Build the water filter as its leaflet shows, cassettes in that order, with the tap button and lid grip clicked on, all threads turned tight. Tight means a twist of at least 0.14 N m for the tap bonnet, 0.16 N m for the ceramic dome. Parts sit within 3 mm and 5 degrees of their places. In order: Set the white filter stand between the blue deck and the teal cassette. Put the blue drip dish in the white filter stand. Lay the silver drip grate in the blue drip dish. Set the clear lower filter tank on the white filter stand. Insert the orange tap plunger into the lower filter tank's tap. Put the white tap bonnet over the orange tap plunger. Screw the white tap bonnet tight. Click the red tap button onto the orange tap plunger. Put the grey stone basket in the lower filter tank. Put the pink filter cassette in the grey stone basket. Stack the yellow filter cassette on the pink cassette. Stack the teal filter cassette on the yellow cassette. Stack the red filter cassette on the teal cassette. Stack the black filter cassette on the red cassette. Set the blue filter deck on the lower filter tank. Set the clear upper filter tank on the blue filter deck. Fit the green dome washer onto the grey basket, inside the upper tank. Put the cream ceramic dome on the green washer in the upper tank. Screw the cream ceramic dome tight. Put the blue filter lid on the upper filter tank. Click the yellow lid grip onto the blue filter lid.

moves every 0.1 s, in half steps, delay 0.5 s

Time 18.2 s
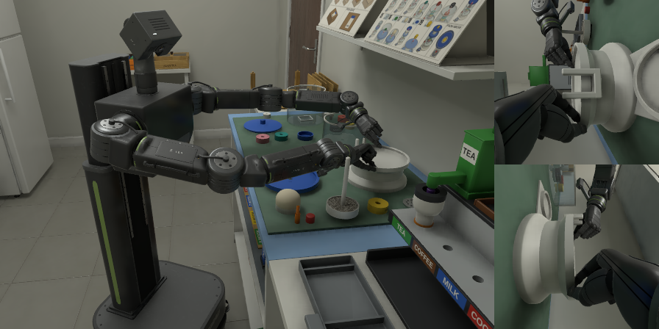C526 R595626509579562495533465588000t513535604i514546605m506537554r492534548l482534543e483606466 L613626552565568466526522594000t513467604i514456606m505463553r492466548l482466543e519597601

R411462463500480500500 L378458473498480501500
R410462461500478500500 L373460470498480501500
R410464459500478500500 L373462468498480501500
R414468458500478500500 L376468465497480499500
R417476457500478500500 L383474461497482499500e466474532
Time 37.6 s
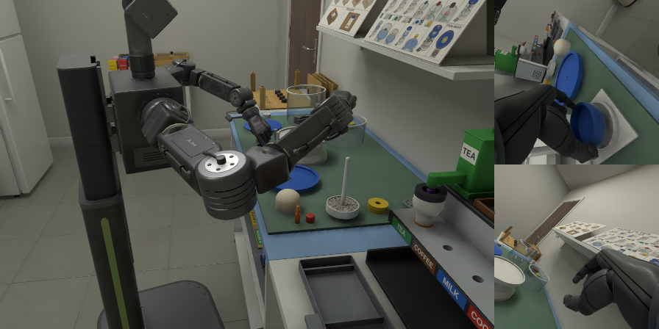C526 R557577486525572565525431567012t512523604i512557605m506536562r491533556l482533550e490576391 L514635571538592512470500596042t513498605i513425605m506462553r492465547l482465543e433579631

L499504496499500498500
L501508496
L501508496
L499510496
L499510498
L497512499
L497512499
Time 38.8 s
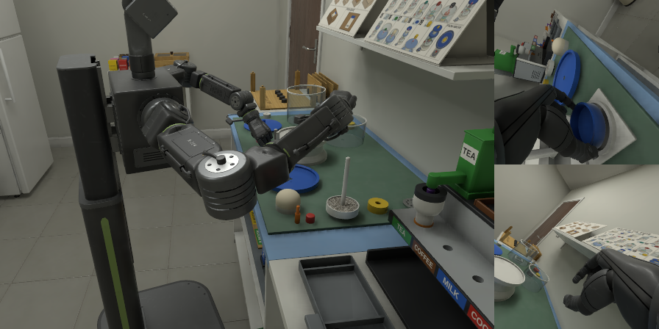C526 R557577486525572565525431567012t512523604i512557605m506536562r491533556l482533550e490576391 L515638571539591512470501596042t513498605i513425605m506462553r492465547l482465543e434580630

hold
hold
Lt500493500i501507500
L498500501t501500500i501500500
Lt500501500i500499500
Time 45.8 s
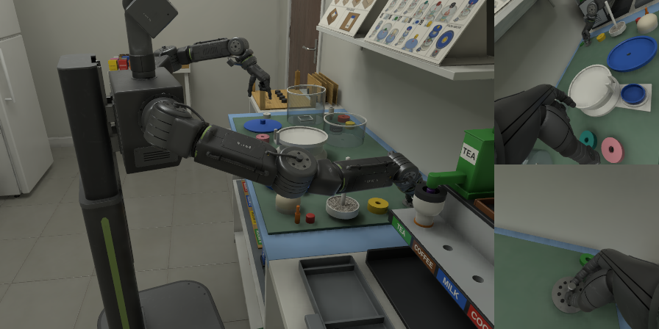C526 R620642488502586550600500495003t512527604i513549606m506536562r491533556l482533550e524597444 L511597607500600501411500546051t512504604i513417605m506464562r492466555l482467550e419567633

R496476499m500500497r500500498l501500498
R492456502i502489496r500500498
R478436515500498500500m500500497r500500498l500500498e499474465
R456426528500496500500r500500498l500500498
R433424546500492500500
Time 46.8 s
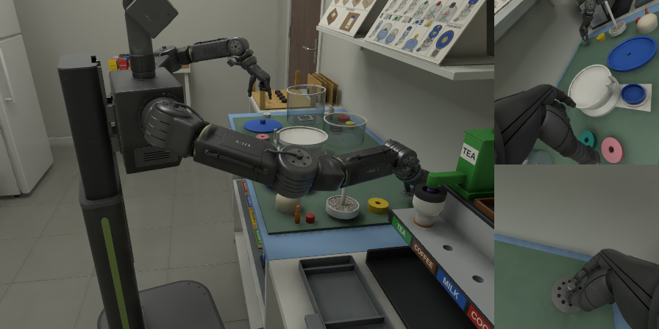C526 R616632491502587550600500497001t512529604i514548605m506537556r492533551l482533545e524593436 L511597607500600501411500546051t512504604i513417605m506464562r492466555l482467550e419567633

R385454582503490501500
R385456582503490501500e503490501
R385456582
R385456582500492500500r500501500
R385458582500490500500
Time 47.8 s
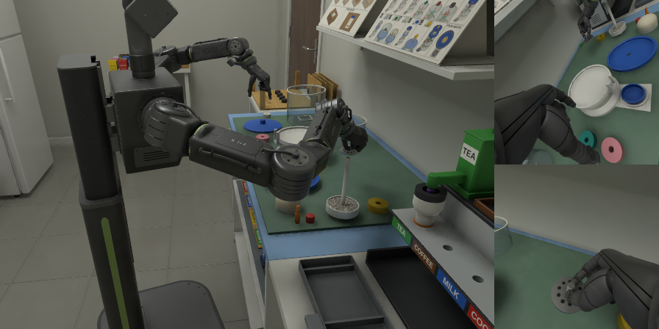C526 R574612523497587550600499507002t513529604i515548605m506538553r492535548l482535543e522590430 L511597607500600501411500546051t512504604i513417605m506464562r492466555l482467550e419567633

R383478582500492500500e522416571
R383484582500492500500e518410578 Le502502499
R383492582500490500500e510408587
R383500581501490502500e503410596
R383512581501490502500e494410602
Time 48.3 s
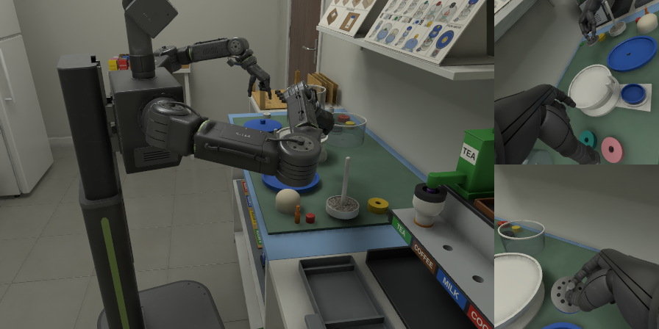C526 R552606539494587550599499513002t513529604i514548605m506538553r492536547l482535543e526584440 L511597607500600501411500546051t512504604i513417605m506464562r492466555l482467550e419567633

R384524578501492502500t503511497i501489496l500501500e485420614
R390536576500492500500e477430616
R395544573500492500500e472458620
R407550565500492500500e475486606
R420552552e477510593
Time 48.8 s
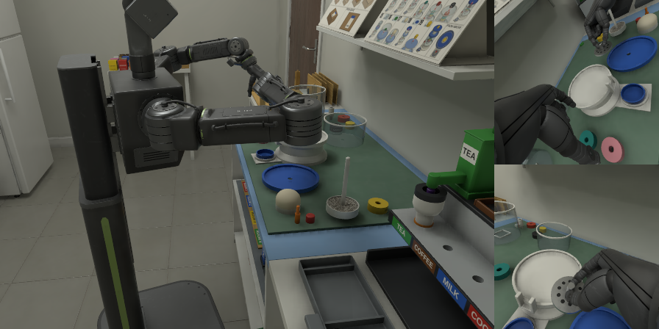C526 R529605557491586550598500519002t513529604i514548605m506538553r492536547l482535543e529566457 L511597607500600501411500546051t512504604i513417605m506464562r492466555l482467550e419566633

R440552537500494500500
R458548526
R475534514
hold
hold
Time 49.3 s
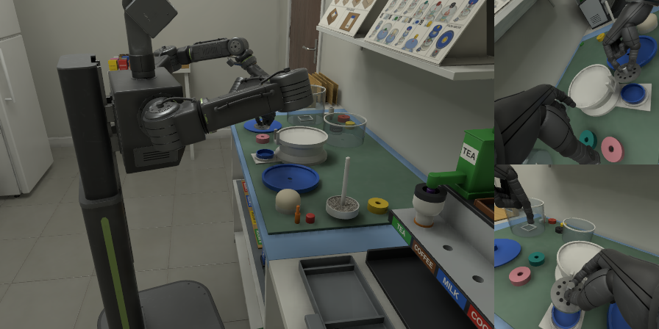C526 R509613571488587549597500524002t514529604i514548605m506538553r492536547l482535543e525558479 L511597607500600501411500546051t512504604i513417605m506464562r492466555l482467550e419566633

hold
hold
hold
hold
R501498496t500511496
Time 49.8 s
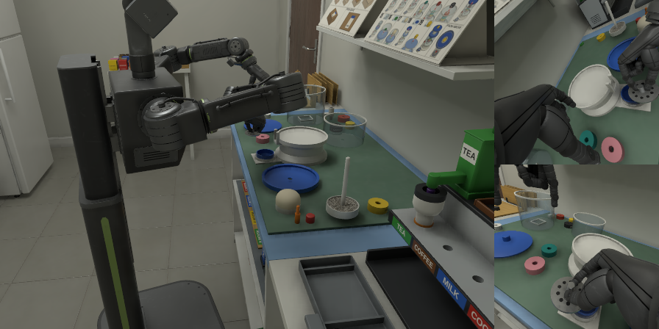C526 R504620575488587549597500525002t514529604i514548605m506538553r492536547l482535543e523562485 L511597607500600501411500546051t512504604i513417605m506464562r492466555l482467550e419567633

hold
hold
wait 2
B499502497
B495508486
B490516470
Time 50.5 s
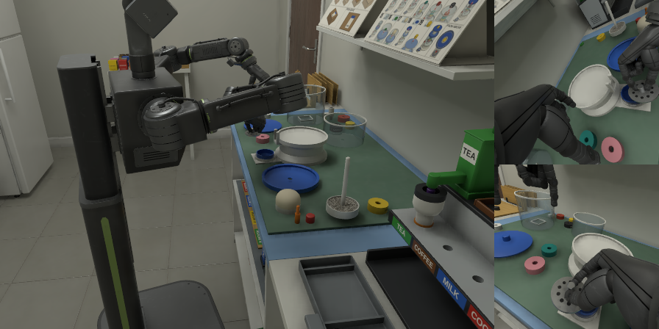C526 R504620575488587549597500526002t513529604i514548605m506538553r492536547l482535543e523562485 L511597607500600501411500546051t512504604i513417605m506464562r492466555l482467550e419567633

R497498499 B486524455
R496498499 L494498500 B483531443
B480537434
B478540428
B477541426
B478540427
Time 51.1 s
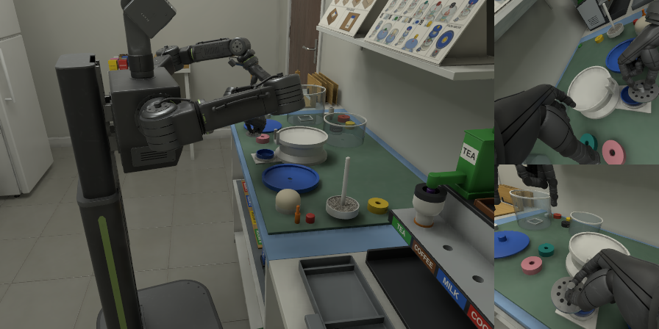C526 R505620573490586549598500520002t513529604i514548605m506538553r492536547l482535543e517562481 L513597604500600501414500551051t512504604i513417605m506464562r492466555l482467550e423567636

B480537432
B483531441
B486525454
B490517468
B495509484
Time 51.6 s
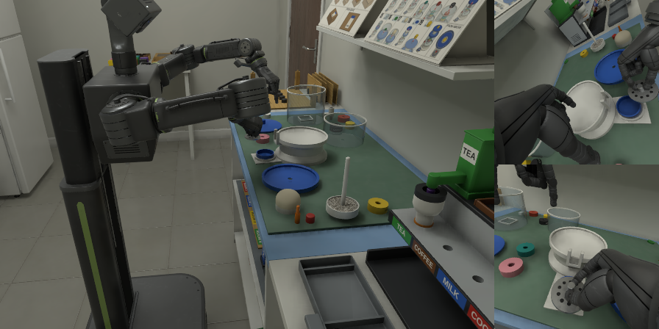C526 R503620565503587550600500495002t513529604i514548605m506538553r492536547l482535543e492562472 L519597594501600500429500570051t512504604i513417605m506464562r492466555l482467550e441567646

hold
hold
hold
hold
hold
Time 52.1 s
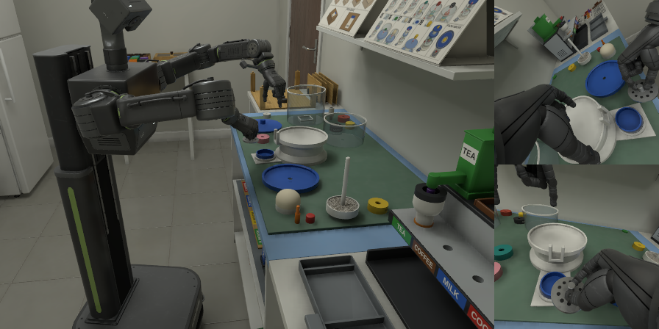C526 R501620559511587549598500478002t513529604i514548605m506538553r492536547l482535543e476562470 L522597585501600500442500582051t512504604i513417605m506464562r492466555l482467550e453567649

hold
hold
hold
R509508508
R521520519
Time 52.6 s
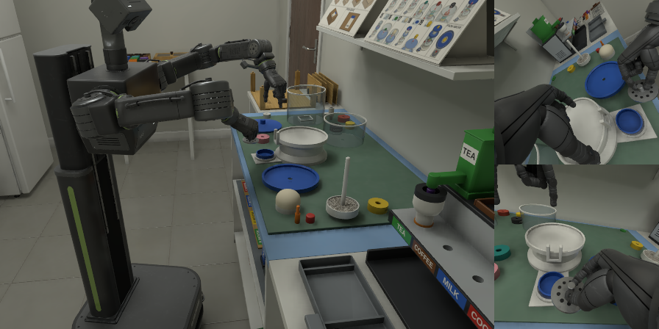C526 R501620559511587549598500478002t513529604i514548605m506538553r492536547l482535543e477562470 L522597584501600500442500582051t512504604i513417605m506464562r492466555l482467550e452567649

R535534531
R543542537
R548546540
R546546540
R540542536
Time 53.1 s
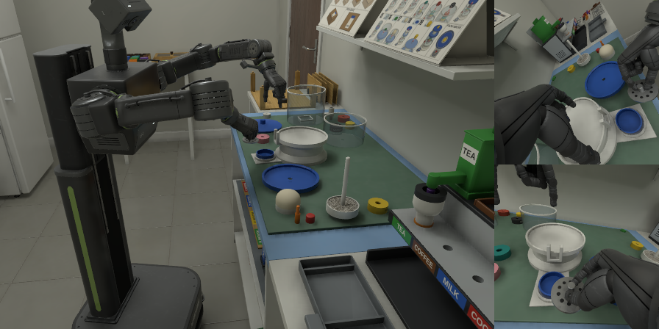C526 R502621559511587549598500478002t513529604i514548605m506538553r492536547l482535543e477563471 L522597584501600500442500582051t512504604i513417605m506464562r492466555l482467550e452567649

R534534529e503548530
R522522518e500538519
Re500530506
hold
R498500501500500500500
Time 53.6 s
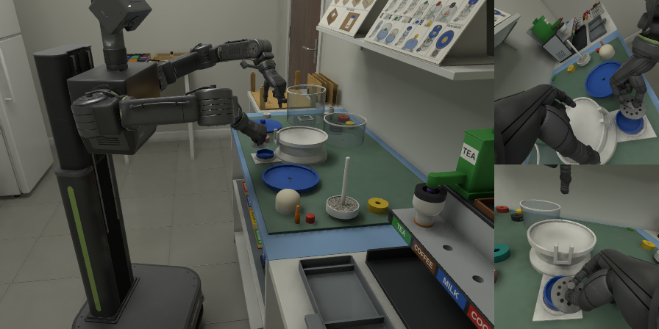C526 R511629567511587549598500478002t513529604i514548605m506538553r492536547l482535543e478570479 L522597585501600500442500582051t512504604i513417605m506464562r492466555l482467550e452567649

R497498499
hold
hold
R499502496
R499506496e500518500
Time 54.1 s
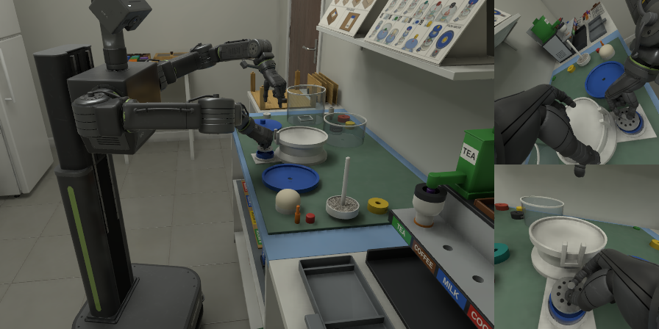C526 R515633570511587549598500478002t513529604i514548605m506538553r492536547l482535543e478576481 L522597585501600500442500582051t512504604i513417605m506464562r492466555l482467550e452566649

R499512496499500498500e499532496
R497512497e499532496
R497512497e499524496
R497512499e499520503
R497512499e498522501
R497512499e497526499
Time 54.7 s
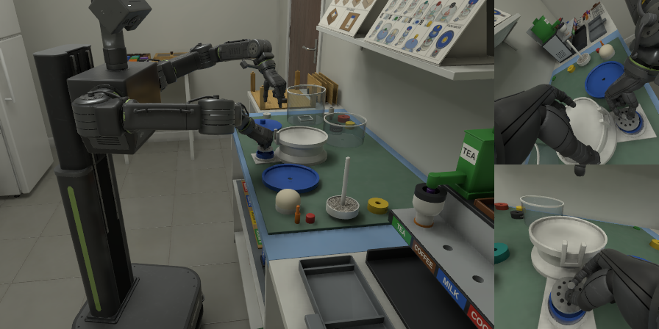C526 R515634570511587549598500478002t513529604i514548605m506538553r492536547l482535543e478578481 L522597585501600500442500582051t512504604i513417605m506464562r492466555l482467550e452567649

R497512499e496530495
R499510498e496528495
R497510499
R497512499
R497512497
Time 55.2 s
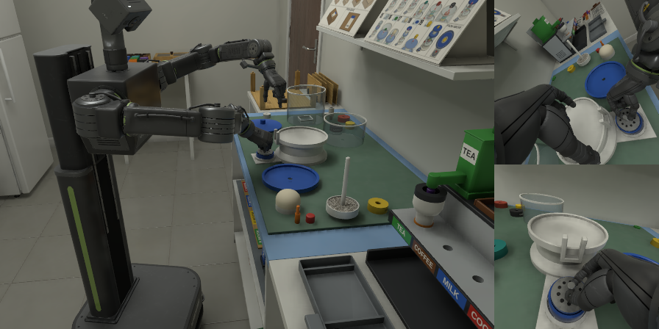C526 R515636570511587548598499478002t513529604i514548605m506538553r492536547l482535543e478582480 L522597585501600500442500582051t512504604i513417605m506464562r492466555l482467550e452567649

R497512499
hold
hold
hold
Rt501508498i501491497
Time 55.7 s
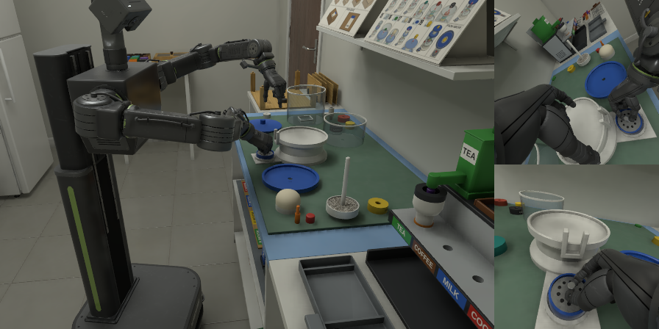C526 R515639570511587548598499478002t513529604i514548605m506538553r492536547l482535543e477586480 L522597585501600500442500582051t512504604i513417605m506464562r492466555l482467550e452567649

R499498498t500503499i500497499
Rt500499500i500501500
Rt500499500
Rt500498500i500502500
Rt500498500i500503500
Rt500495500i499506500m500500501r500499501l500499501
Rm500500502r500498503l500500502
Rm500500506r500499505l500499503
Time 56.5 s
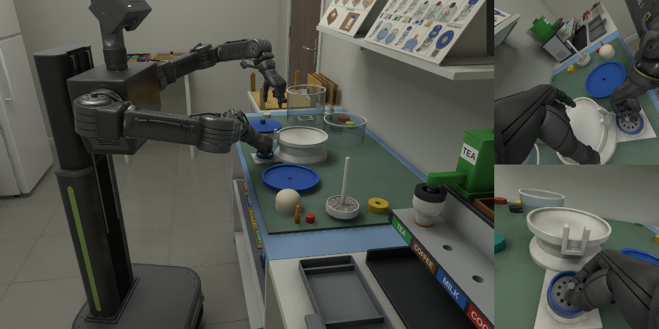C526 R515640570511587548598499478005t513527604i514550605m506538553r492536547l482535543e477587480 L522597585501600500442500582051t512504604i513417605m506464562r492466555l482467550e452567649

Rl501498505
Rm500500503r500500502
Rt500501500m499500502r500500502l500500502 Lt500501500i501499500m499500503r500500501
Rl500500501 Lt500503500i502497500m499499517r500502510l500501503
Rm500500502r500500502l500500501 Lt500505499i504495499m498481535r498490535l501499522
Rm500500502l501499502 Lt500505499i504495499m498453538r497463546l498480539
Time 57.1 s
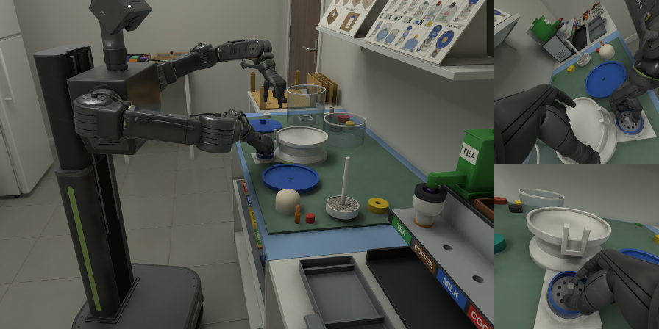C526 R515640570512587548598499478012t513522604i513556605m506537556r492534551l481535545e477587480 L522597585501600500442500582051t512504604i513417605m506464562r492466555l482467550e452567649

Rr500500502l500500501 Lm499454526r497448536l493451534
Rm500500502l500500501 Lm500464509r499456514l492449516
Lm500483500r501473500l497463497
Lr501488498l501488496
R497494497 Ll501494497
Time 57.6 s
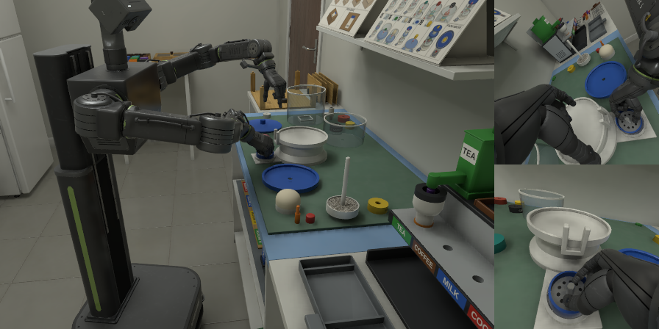C526 R515640570512587548598499478012t513523604i513556605m505537559r492534553l482533549e477587480 L522597585501600500442500582060t512508604i516414605m504457588r491466578l484469563e452567649

R498478492 Lm500499500
R497460484497496499500m500499501
R496454455494488500500
R495458424490480501500e500456420
R493466391486474502500e493450391
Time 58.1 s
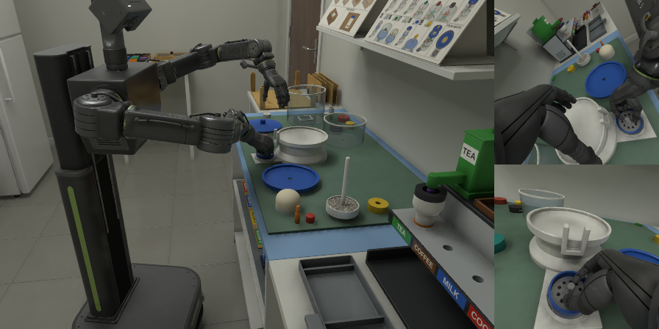C526 R515640570512587548598499478011t513523604i513556605m505537562r492534555l482533550e477587480 L522597585501600500442500582080t512511603i517411604m503411605r490411602l477415588e452567649

R493472370484470503500e484446373 Le502502499
R492474360482466502500e472446364
R493474356482466502500e460446366 Le500498500
R490476354482464502500e449446369
R490476352481464500500e438448375
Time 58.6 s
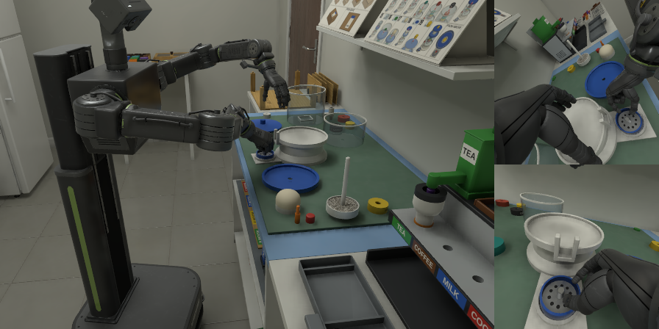C526 R514634563509588546599499484011t513523604i513556605m505536563r492534555l482533550e477581470 L522597585501600500442500582080t512511603i517411604m503410605r490410602l476413586e452567649

R490476352481464500500e430448382
R492474352480464498500e425452394
R492474354482466497500e418456400
R490476352482466495500
R490476352482464495500
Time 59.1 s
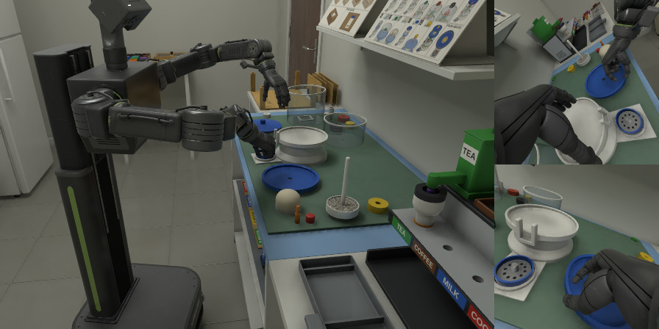C526 R513629535499593536600499507011t513523604i513556605m505536563r492534555l482533550e469570444 L522597585501600500442500582080t512511603i517411604m503410605r490410602l476412586e452567649

R490476354481464493500
R490476354481464493500
R490476354483464493500
R488476355482464491500e411508444
R489476357484466490500e416512453
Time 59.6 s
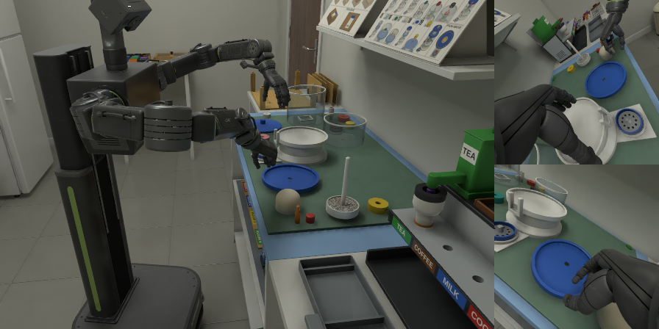C526 R511625506494597523595499530011t513523604i513556605m505536563r492534555l482533550e453562424 L522597585501600500442500582080t512511603i517411604m503410605r490410602l476412586e452567649

R491478369484468490500
R491482383487472492500
R491484404489476493500
R493488425492482494500
R495492449494488495500
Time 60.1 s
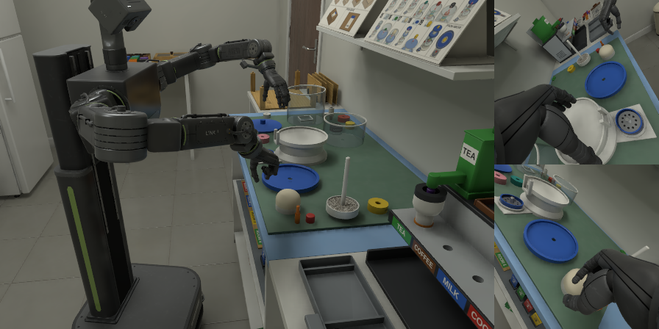C526 R509620477495599510585499552011t513523604i513556605m505536563r492534555l482533550e434563411 L522597584501600500442500582080t512511603i517411604m503410605r490410602l476412586e452567649

hold
hold
hold
hold
hold
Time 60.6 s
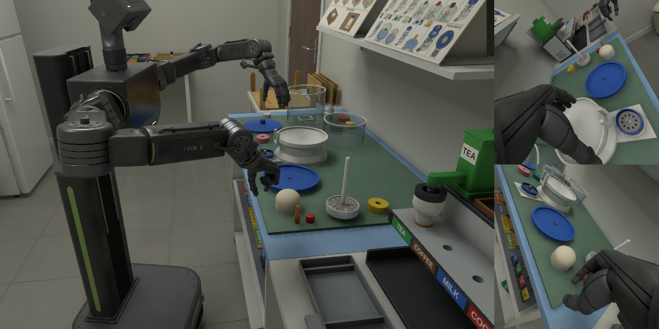C526 R507617457500600502575499566011t513523604i513556605m505536563r492534555l482533550e424566406 L522597584501600500442500582080t512511603i517411604m503410605r490410602l476412586e452567649

hold
hold
R499498503
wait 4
R498494501e505490503 L498492501e502494499
R498484501e505480503 L498482501e502484499
R498470501e505466503 L498470501e502470499
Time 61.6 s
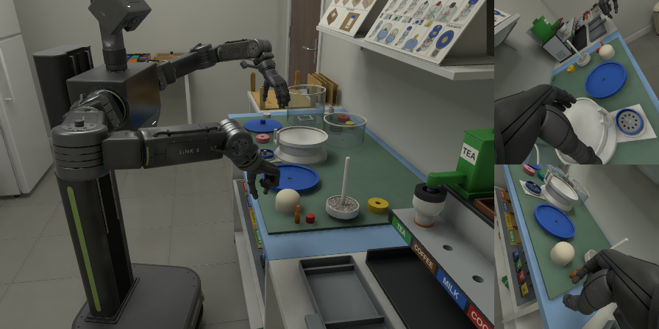C526 R507617455500600501574499567011t513523604i513556605m505536563r492534555l482533550e424566406 L522597584501600500442500582080t512511603i517411604m503410605r490410602l476412586e452567649

R498456501e504456501 L498456501e502458499
R498442501e504446501 L498444501e502446499
R498430501e503438501 L498430501e504438499
R498426501e503434501 L498426501e503434497
R496430501e503438501 L497430499e503438497
R496440501e503444501 L497440499e502444499
R498442501e504444501 L497442499e502444499
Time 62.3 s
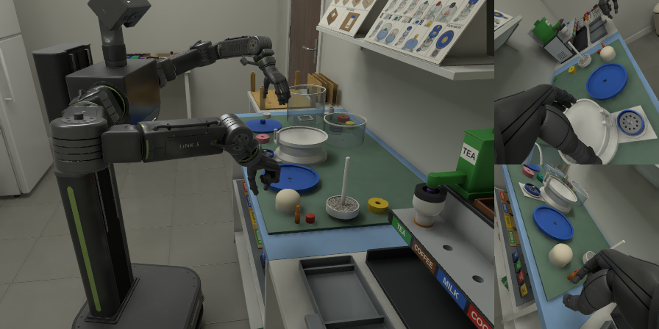C526 R507612455500600501574499567011t513523604i513556605m505536563r492534555l482533550e424560406 L522592584501600500442500582080t512511603i517411604m503410605r490410602l476412586e452561649

R497442499e504442501 L498442501e502442499
R497438499e504438501 L496436501e502438499
R497436499e504436501 L496436501e502438499
R498436501e504436501 L496436501e502436499
R498436501e505436503 L498436501e502436499
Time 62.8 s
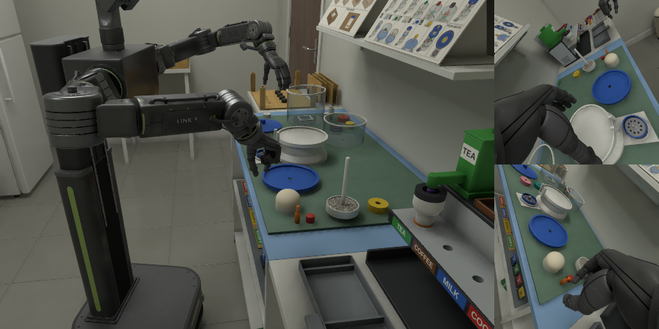C526 R507599455500600501574499567011t513523604i513556605m505536563r492534555l482533550e424548406 L522579584501600500442500582080t512511603i517411604m503410605r490410602l476412586e453549649

R498438501e505438503 L498438501e502438499
R498440501e504440501 L498440501e502440499
R498438501e504440501 L498438501e502440499
R496438501e504438501 L498438501e502438499
R496438501e504436501 L498438501e502438499
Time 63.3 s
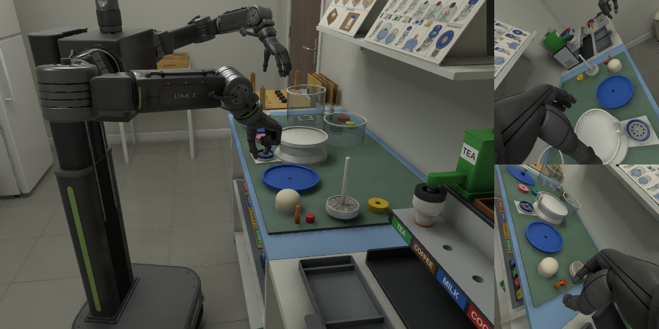C526 R507587455500600501574499567011t513523604i513556605m505536563r492534555l482533550e424536406 L522567584501600500442500582080t512511603i517411604m503410605r490410602l476412586e452537649

R496442501e504438501 L497442499e502438499
R498450501e505442503 L497452499e502442499
R498464501e505456503 L497464499e502456499
hold
hold
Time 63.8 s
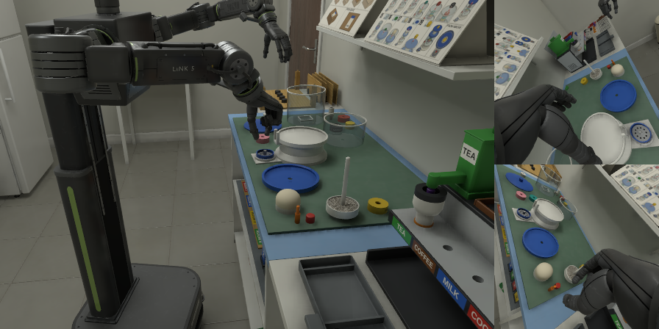C526 R507575455500600501574499567011t513523604i513556605m505536563r492534555l482533550e424524406 L522555584501600500442500582080t512511603i517411604m503410605r490410602l476412586e452525649

hold
hold
L496496501 B501500501
B506504509
B518512524
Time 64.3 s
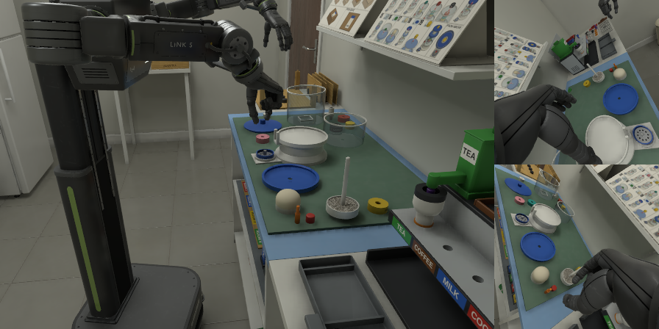C526 R507567455500600501574499567011t513523604i513556605m505536563r492534555l482533550e424516406 L522547584501600500442500582080t512511603i517411604m503410605r490410602l476412586e452517649

R501498504 B530522541
B539529553
B543532558
B542530556
L493496498 B534524546
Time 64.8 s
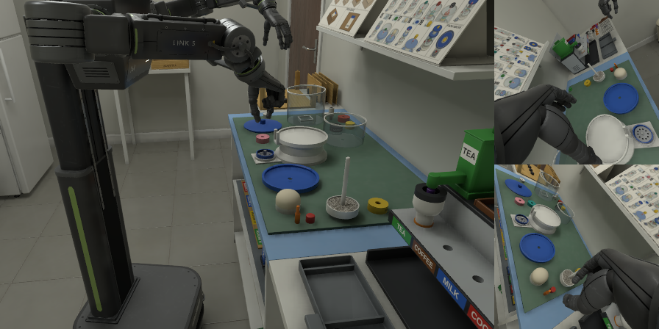C526 R511567459501600501572498569011t513523604i513556605m505536563r492534555l482533550e431516409 L522546588501600501440500580080t512511603i518411604m503410605r490410602l476412586e452517653

B522516531
B509507513
hold
R495498489500500500500
hold
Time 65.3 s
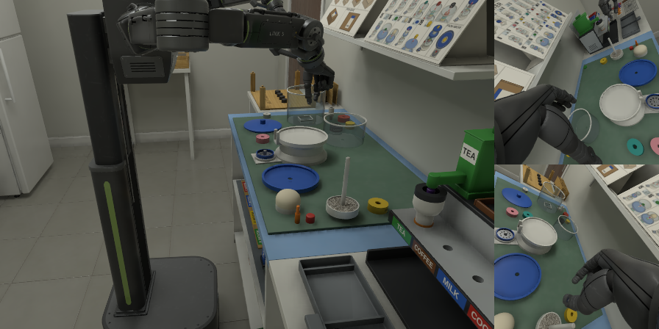C526 R547567500500600500557500582011t513523604i513556605m505536563r492534555l482533550e475516433 L533548629500600500426500567080t512511603i518411604m503410605r490410602l476412586e449517676

hold
hold
hold
hold
hold
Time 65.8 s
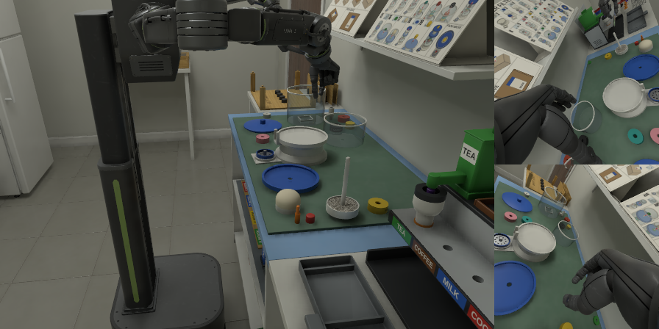C526 R547566502500600501556499583011t513523604i513556605m505536563r492534555l482533550e479516436 L530546631501600501425500566080t512511603i518411604m503410605r490410602l476412586e448517679

hold
hold
hold
hold
L498500501i500501500m500501500r500501500
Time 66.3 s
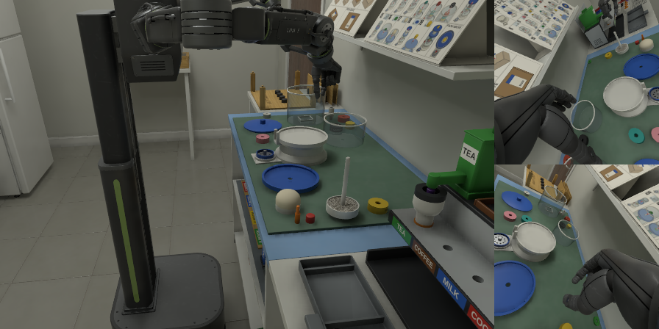C526 R548567503500600500556500583011t513523604i513556605m505536563r492534555l482533550e479516436 L531547632501600501424500566080t512511603i518411604m503410605r490410602l476412586e448517679

L501506502499492498500t500494501i500510501m500506500r500506500l500504502
L506514506499484498500t500489501i500516501m500512500r500512500l500509504
L512524511499472496500t500488501i500515501m500512500r500512500
L517532514497464497500t500487500i500513500m500512500r500512500l500505503
L520538517497458497500t500488500i500513500m500512500r500512500l500507502
